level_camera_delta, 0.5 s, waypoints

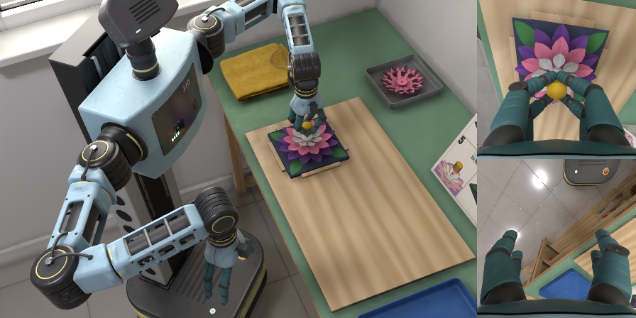R -128 1053 592, 0 100 0, 44 0 90, 112, tips 19 -66 131, 19 66 131, -19 66 131, -19 -66 131. L 72 1151 1086, 0 100 0, 91 0 42, 0, tips 19 7 130, 19 -7 130, -19 -9 130, -19 10 130. Base. Camera 1250, -8 76 65, 99 10 0

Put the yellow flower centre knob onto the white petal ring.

R500500500500500500500 L500508500t499498499i500506498m500506498r500493497 B500500500
